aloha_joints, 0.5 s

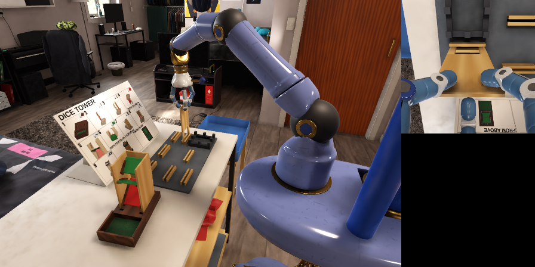R joints 22 48 -18 66 13 70 -101, 547 -303 189, -4 0 -100, 47 88 -2, 31, tips 0 -23 146, 21 12 146, -20 12 146. Torso joints 590. Base. Camera 146 595 594, 30 -82 -49, -94 -34 0
[0.380, 0.839, -0.312, 1.152, 0.223, 1.223, -1.762, 0.22, 0.000, -0.023, 0.146, 0.021, 0.012, 0.146, -0.020, 0.012, 0.146, 0.590, 0.000, 0.000, 0.000]

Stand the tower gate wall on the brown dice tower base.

[0.380, 0.837, -0.312, 1.161, 0.223, 1.214, -1.763, 0.15, 0.000, -0.019, 0.147, 0.017, 0.009, 0.147, -0.016, 0.009, 0.147, 0.590, 0.000, 0.000, 0.000]
